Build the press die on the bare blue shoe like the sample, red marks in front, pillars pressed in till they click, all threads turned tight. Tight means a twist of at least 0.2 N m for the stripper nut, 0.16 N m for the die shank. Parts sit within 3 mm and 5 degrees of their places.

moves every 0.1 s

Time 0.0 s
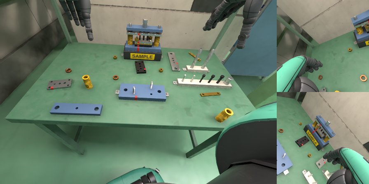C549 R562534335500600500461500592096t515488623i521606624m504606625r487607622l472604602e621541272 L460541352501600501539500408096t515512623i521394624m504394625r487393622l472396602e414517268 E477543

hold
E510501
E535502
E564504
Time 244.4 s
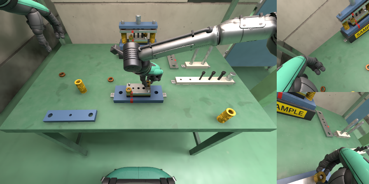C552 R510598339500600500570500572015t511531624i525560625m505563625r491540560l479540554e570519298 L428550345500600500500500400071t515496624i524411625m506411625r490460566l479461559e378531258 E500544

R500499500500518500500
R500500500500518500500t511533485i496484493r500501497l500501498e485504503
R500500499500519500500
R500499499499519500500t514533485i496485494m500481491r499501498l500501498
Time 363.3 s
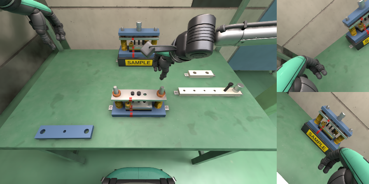C551 R522577335499600504475495597031t515524624i524570625m506570626r490541563l478540557e607515276 L429550346500600500500500400044t515483624i524424625m506424625r490460566l479461560e378529259 E500544

R551505531499485499500r500500502e525512473
R554505527500485499500r500500502l501500501e521511474
R556504521500485499500e519511474
R558505514500484499500
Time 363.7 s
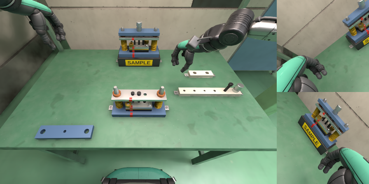C551 R545579347499600503455497589031t515524624i524570625m506570626r490541565l479540559e617520264 L429550346500600500500500400044t515483624i524424625m506424625r490460566l479461560e378529259 E500544

R559505508500484499500l500499501
R560505501500484498500
R559504494499485498500
R558504489499485499500
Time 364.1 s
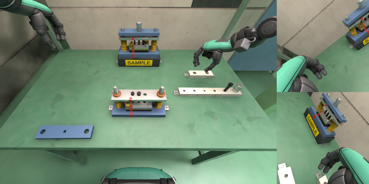C551 R570581348499600502436498577031t515524624i524570625m506570626r490541566l479539560e623527254 L429550346500600500500500400044t515483624i524424625m506424625r490460566l479461560e378529259 E500544

R558505486499485499500
R557505484499485499500
R557506484499485499500
R551510485499486499500
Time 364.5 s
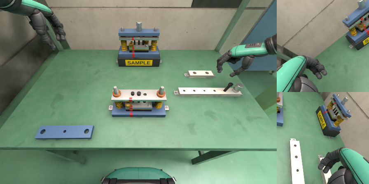C551 R595584342499600501421499561031t515524624i524570625m506570626r490541566l479539560e626530246 L429550346500600500500500400044t515483624i524424625m506424625r490460566l479461560e378529259 E500544

R540517488499488500500
R525520493499491500500
R510519497e500498505
R502513500500499499500
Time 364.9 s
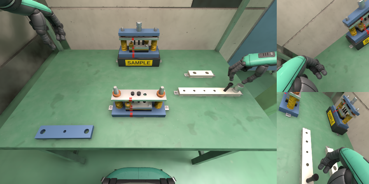C551 R607591338499600500414499551031t515524624i524570625m506570626r490541566l479539560e626531247 L429550346500600500500500400044t515483624i524424625m506424625r490460566l479461560e378529259 E500544

hold
hold
hold
hold
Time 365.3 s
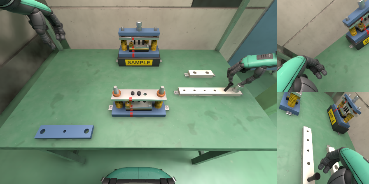C551 R607592338500600500414500551031t515524624i524570625m506570626r490541566l479539560e626531247 L429550346500600500500500400044t515483624i524424625m506424625r490460566l479461560e378529259 E500544

R496501503
R494504505500499499500
R495512504
R498518501
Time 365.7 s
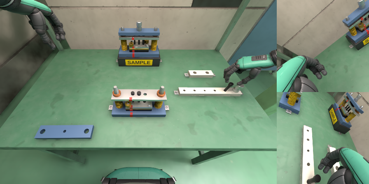C552 R605596340501600500413501550031t515524624i524570625m506570626r490541566l479539560e625531249 L429550346500600500500500400044t515483624i524424625m506424625r490460566l479461560e378529259 E500544

R500513499
R501505499
hold
R500499500
hold
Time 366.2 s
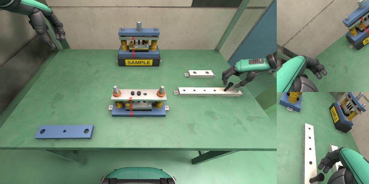C552 R605598340500600500413500550031t515524624i524570625m506570626r490541566l479539560e625531249 L429550346500600500500500400044t515483624i524424625m506424625r490460566l479461560e378529259 E500544

hold
hold
hold
R499499500
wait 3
Rt500505500i500496500m500495500
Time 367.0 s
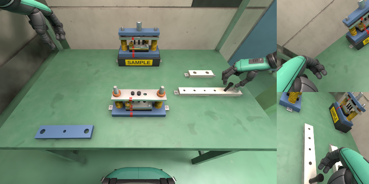C552 R605598340500600500413500550031t515524624i524570625m506570626r490541566l479539560e625531249 L429550346500600500500500400044t515483624i524424625m506424625r490460566l479461560e378529259 E500544

hold
Rt500505500i500496500m500495500
Rt500504500i500496500m500494500
Rt500504500i500496500m500495500
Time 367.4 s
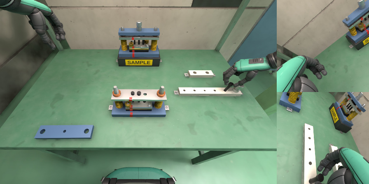C552 R605598340500600500413500550018t515530624i524564625m506562626r490541566l479539560e625531249 L429550346500600500500500400044t515483624i524424625m506424625r490460566l479461560e378529259 E500544

Rt500504500i500496500m500494500
Rt500504500i500496500m500494500
Rt500499500i500496500m500499499
Ri500496500m500500499
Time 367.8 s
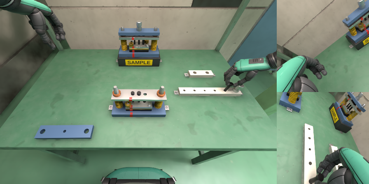C552 R605598340500600500413500550014t515531625i524559625m506559626r490541566l479539560e625531249 L429550346500600500500500400044t515483624i524424625m506424625r490460566l479461560e378529259 E500544

Rt500500499i500495500
Ri500495500
Rt500504499i500499499m500499499
Rt501509498i499499499m500497499r500500498l500501498
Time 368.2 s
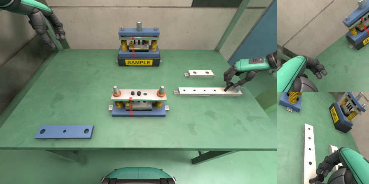C552 R605598340500600500413500550013t515530624i524556626m506559625r490541566l479539560e625531249 L429550346500600500500500400044t515483624i524424625m506424625r490460566l479461560e378529259 E500544

Rt501508499m500498499r500500497l501500497
R500491500i499498499m500497499l501500497
R500477500t500507499i499496499r500500497l501500498
R490467503500504500500t500507498m500496498r500500497l500500498
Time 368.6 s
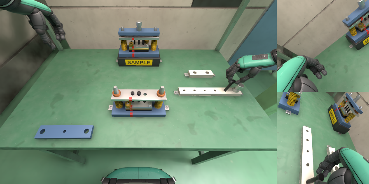C552 R605592340500600500414500551011t515533625i523558625m506559625r490540562l479539556e625531248 L429550346500600500500500400044t515483624i524424625m506424625r490460566l479461560e378529258 E500544

R473466507500509500500l500500498
R457471512500513500500t501508497i499495498m500495498r500500497l500501498
R446479516500515500500t501510497l501501498
R440485517500516501500t501511497i499495498m500495498r500501497l500501498
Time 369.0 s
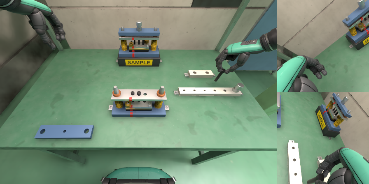C551 R589582345501600500423501564011t515533624i523557625m506559625r491540559l479540554e625528249 L429550346500600500500500400044t515483624i524424625m506424625r490460566l479461560e378529259 E500544

R439487516501516501500l500501498e493487520
R438487512501516501500e491484521
R437485506501517501500r499501499l500501499e488483522
R437486498500518501500e487481521
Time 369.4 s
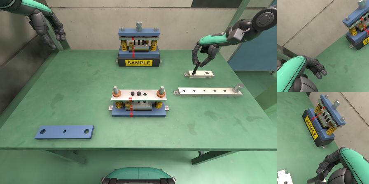C551 R562577349500600500441500580010t515533624i523557625m506559625r490541557l479541552e621523258 L429550346500600500500500400044t515483624i524424625m506424625r490460566l479461560e378529259 E500544

R439485491500518501500
R441486483500518501500r500501499
R443486475500518501500
R446486468500517501500e479479520
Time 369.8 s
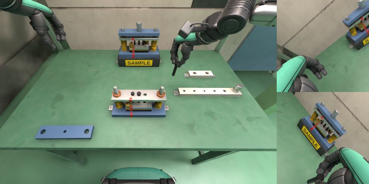C551 R534571341500600500466500594010t515533624i523557625m506559625r490543556l478542551e614515267 L429551346500600500500500400044t515483624i524424625m506424625r490460566l479461560e378529259 E500544

R449486463500516501500e476475519
R451488459500516501500e470475521
R452489458500517501500e463473523
R457495463499516501500e460476523
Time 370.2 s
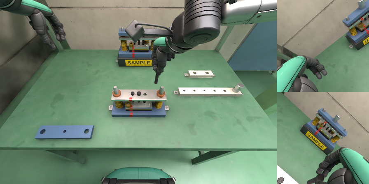C551 R516566325500600501487499599010t515533624i523557625m506559625r490543556l478542551e601503276 L429550346500600500500500400044t515483624i524424625m506424625r490460566l479461560e378529259 E500544

R466505471499513500500e462483521
R479512482499509500500
R491512492
R499509499
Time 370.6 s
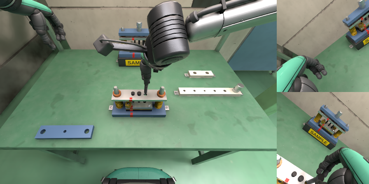C551 R506570317500600500500500600010t515533624i523557625m506559625r490543556l478542551e590499283 L429550346500600500500500400044t515483624i524424625m506424625r490460566l479461560e378529259 E500544

hold
hold
hold
R499500500
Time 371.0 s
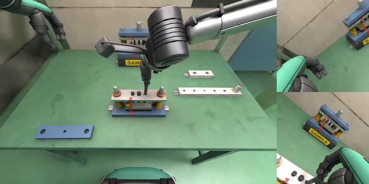C551 R507571317500600500500500600010t515533624i523557625m506559625r490543556l478542551e590500284 L429550346500600500500500400044t515483624i524424625m506424625r490460566l479461560e378529259 E500544

R499502500
R499504500
R498505500501501499500
R498505499
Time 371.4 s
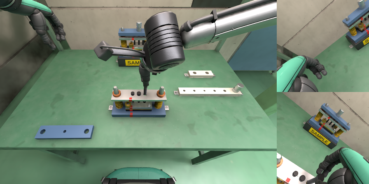C551 R506573317501600501501499600010t515533624i523557625m506559625r490543556l478542551e588500284 L429550346500600500500500400044t515483624i524424625m506424625r490460566l479461560e378529259 E500544

R499505499
R500505500
R501505500
R501505500
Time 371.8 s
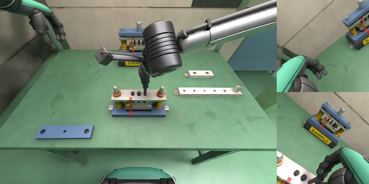C551 R506575317501600501501499600010t515533624i523557625m506559625r490543556l478542551e587501285 L429550346500600500500500400044t515483624i524424625m506424625r490460566l479461560e378529259 E500544

R500505500t500510497m499494497
R499505500
R500505500
R500505500
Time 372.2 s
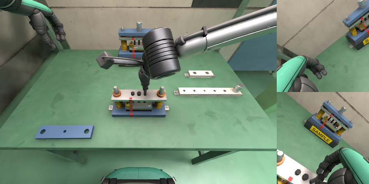C551 R506577317501600501501499600010t515533624i523557625m506559625r490543556l478542551e587502286 L429550346500600500500500400044t515483624i524424625m506424625r490460566l479461560e378529259 E500544

R500506499
R500506499e498499501
R500505500
R500504500
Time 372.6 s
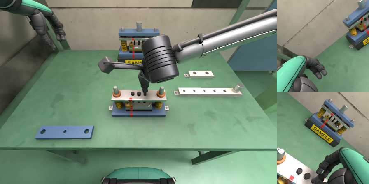C551 R506580317501600501501499600010t515533624i523557625m505559625r490543556l478542551e586503287 L429551346500600500500500400044t515483624i524424625m506424625r490460566l479461560e378529259 E500544

R500505500
R500506500
R500506500
R500505500
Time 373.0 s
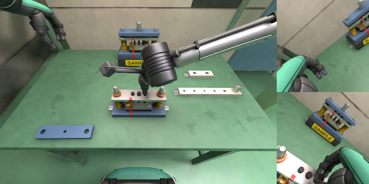C551 R506583317501600501501499600010t515533624i523557625m505559625r490543556l478542551e586504288 L429551346500600500500500400044t515483624i524424625m506424625r490460566l479461560e378529259 E500544

R500504500
R500505499
R500506499
R501506500
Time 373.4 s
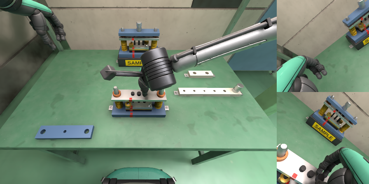C551 R506586317501600501501499600010t515533624i523557625m505559625r490543556l478542551e585505289 L429551346500600500500500400044t515483624i524424625m506424625r490460566l479461560e378529259 E500544

R501505500
R500504500
hold
R500501500
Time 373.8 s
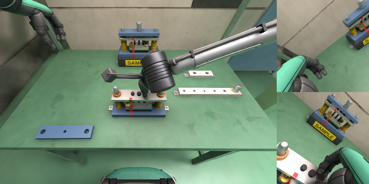C551 R506587317501600501501499600010t515533624i523557625m505559625r490543556l478542551e585506289 L429551346500600500500500400044t515483624i524424625m506424625r490460566l479461560e378529259 E500544

hold
hold
Rt499510497
hold
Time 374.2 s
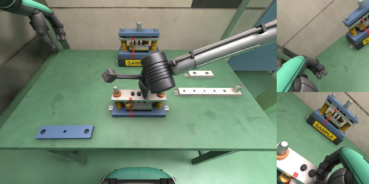C551 R506587317501600501501499600010t515533624i523557625m505559625r490543556l478542551e585507289 L429551346500600500500500400044t515483624i524424625m506424625r490460566l479461560e378529259 E500544

Rt500505499i500498499m500497499 L500501498500497500500t500505500i499494500m500494500
R500498500t501500500i500501500m500499500 L500504494500491500500t500510500i499489500m500489500
Rt501499500m500501500 L500509489500483500500
R500498500t500499500i500502500m500502500 L500513484500476500500t500506500i500495500
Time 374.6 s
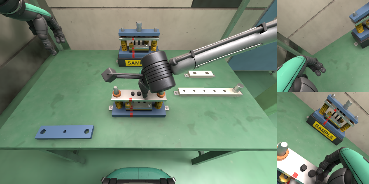C551 R506587317501600501501499600013t515531625i523558625m505560625r490543556l478542551e585506289 L429553343500600500518500402063t515492624i523414625m506414625r490460566l479461560e378529258 E500544

R500492499t500498500i500502500m500502500 L500516480500470500500
R500481499t500497500i500503500m500503500e503491494 L499517478500467501500
R508473503t500493500i500509500m500507500r500499502l500499502e512487487 L500518477500465501500e506499511
R521468509t500495500i500509500m500507500r500498506l500498505e526488479 L500518477499465500500
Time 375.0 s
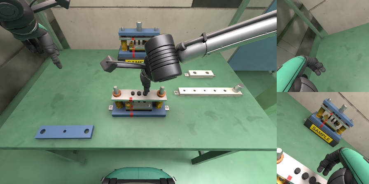C551 R508578318501600501501499600024t515526625i523565625m506565625r490542557l478541552e588503286 L429561334500600501562501422065t515493624i523413625m506413625r490460566l479461560e379530260 E500544

R534469514m501505500l500499504 L500517478499466500500
R542476517 L501517478499468501500
R547480520499500500500r500500502l500500502 L501517479499468501500e508486513
R550481522m500501500r500500502 L501517479499467500500e509467511
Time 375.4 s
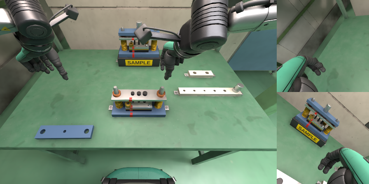C551 R526568326500600500501500600029t515525624i523569625m506569625r490541563l478540557e604504274 L429569325500600501591500459065t515493624i524413625m506413625r490460566l479461560e382528265 E500544

R552480522r500500502 L499516478499465500500
R554480523r500500502l501500502e528513469 L498517477499464501500e513472509
R554480523r500500502e522511471 L498518477499464501500e512476510
R553481523 L499517477500464500500e508488507
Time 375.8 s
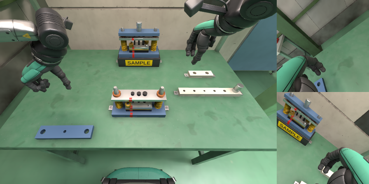C551 R546560335500600500501500600030t515525625i523569625m506569625r490541565l479540558e617510260 L429576316500600501600500504065t515493624i524413625m506413625r490460566l479461560e386516269 E500544

R552481522l500499501 L500519476499465500500e506495506
R548481521 L499518477499465500500e505495504
R542484518499500500500 L499518478499465500500
R531488513 L500518478500465500500
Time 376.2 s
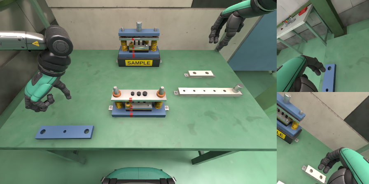C551 R568552345499600499501501600030t515525625i523569625m506569625r490540566l478539559e621514254 L428585305500600500581500559065t515493624i524413625m506413625r490460566l479461560e387516271 E500544

R519493508 L500519477500465500500
R508496504 L499518477500465500500
L500518477500465500500
L500519478500465500500
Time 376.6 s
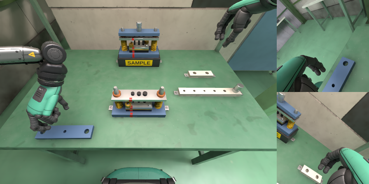C551 R572551346500600499501501600030t515525625i523569625m506569625r490540566l478539559e622515253 L429592297499600500547500588065t515493624i524413625m506413625r490460566l479461560e384521267 E500544

L500520481500466499500
L500522486500469499500
L500523492500475500500
L499520496499486500500
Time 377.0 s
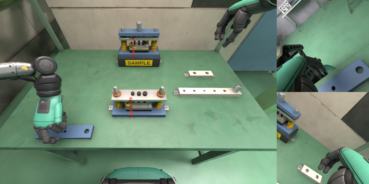C551 R571551346500600500501500600030t515525625i523569625m506569625r490540566l478539559e622515253 L429601291500600500503500600065t515493624i524413625m506413625r490460566l479461560e379527260 E500544

L500515499
L500507500
L500502500
hold
hold
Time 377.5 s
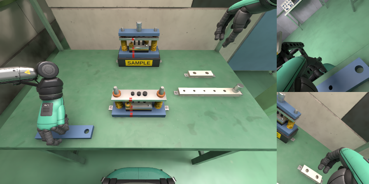C551 R571551346500600500501500600030t515525625i523569625m506569625r490540566l478539559e621515253 L428606290500600499499501600065t515493624i524413625m506413625r490460566l479461560e379528261 E500544

L500503500501501500500
L500507500
L500515500
L500519500
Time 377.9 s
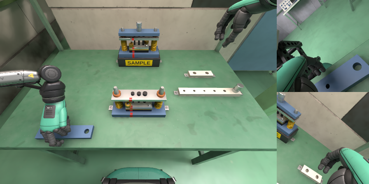C551 R571551346500600500501500600030t515525625i523569625m506569625r490540566l478539559e621515253 L429610290500600500500500600065t515493624i524413625m506413625r490460566l479461560e379529261 E500544

L500513500
L499504500501500500500
hold
hold
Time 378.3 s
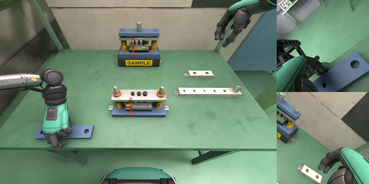C551 R571551346500600500501500600030t515525625i523569625m506569625r490540566l478539559e622515253 L428613290500600501500499600065t515493624i524413625m506413625r490460566l479461560e380530262 E500544

Lt500497500i500503500m500503500
Lt500494500i500506500m500505500
L500500500m500505500
Lt500496500i500505500m500505500
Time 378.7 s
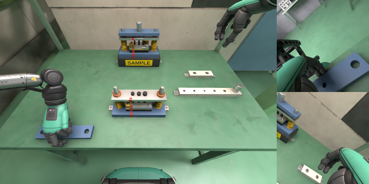C551 R571551346500600500501500600030t515525625i523569625m506569625r490540566l478539559e621515253 L428613290500600501500499600055t515488624i523419625m506418625r490460566l479461560e380530262 E500544

Lt500496500i500505500m500505500
Lt500496500i500505500m500505500
Lt500496500i500505500m500505500
Lt500501500i500499500m500505500
Lt500492499i500504500m500504499
Lt502472494i499513498m500512496r500499498l501499498
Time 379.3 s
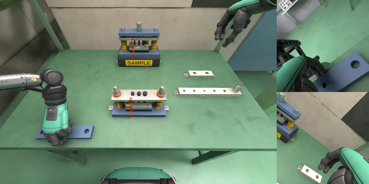C551 R571551346500600500501500600030t515525625i523569625m506569625r490540566l478539559e621515253 L428613290500600501500499600048t515486625i524423625m506424626r490460566l479461560e380530262 E500544

Lt504455484i498522495m499521492r500500497
Lt505451481i498524494m499523491l501500497
L500498500t505451479i498527492m499526490r500500497l500500497
L501491500r500500497
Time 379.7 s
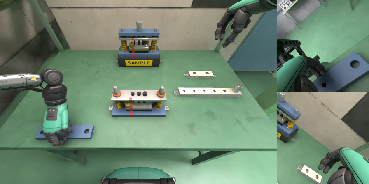C551 R571551346500600499501501600030t515525625i523569625m506569625r490540566l478539559e622515253 L428613290500600501500499600043t515483624i524424625m506424625r490460562l479461556e380530262 E500544

L502482500r500500497l500500498
R501499499 L512471501r500500497l501499498
L525460501
L540460502r500499498l500499498
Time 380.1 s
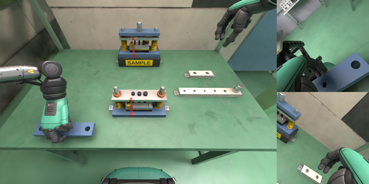C551 R572551346500600499501501600030t515525625i523569625m506569625r490540566l478539559e622515253 L432605291500600501500499600043t515482624i525424625m506424625r491460559l479460554e381528263 E500544

L549465503
L552469504e528484535
L552470506t506451479i496527492r499499499l500499498e531481534
L552471510500500500500
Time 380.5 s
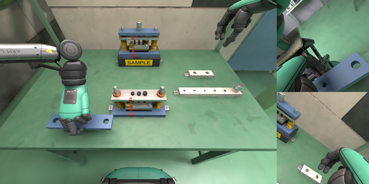C552 R572550346500600499501501600030t515525625i523569625m506569625r490540566l478539559e622514253 L455590292500600501500499600043t515482624i524424625m506424625r490459557l479459552e391521276 E500544

L552470513
L550470518r500499499
L548470522
L546470527
